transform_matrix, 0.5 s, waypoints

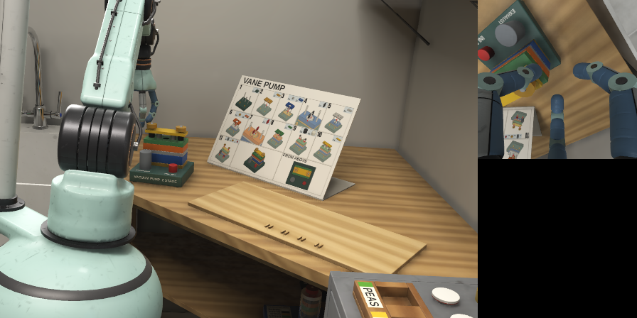R 445 413 152, 0 -1 -100, 55 83 0, 44, tips 0 -29 146, 26 15 147, -26 15 146. Base. Camera -626 -762 558, 76 57 -31, 62 -78 7
matrix: -0.834 0.552 0.002 0.445 0.552 0.834 -0.005 0.413 -0.004 -0.003 -1.000 0.152; gripper: 0.044; thumb: 0.000 -0.029 0.146; index: 0.026 0.015 0.147; middle: -0.026 0.015 0.146
base: 0.000 0.000 0.000

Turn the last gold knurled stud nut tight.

matrix: -0.833 0.553 -0.001 0.492 0.553 0.833 -0.002 0.384 -0.001 -0.002 -1.000 0.151; thumb: 0.000 -0.030 0.146
base: 0.000 0.000 -0.001
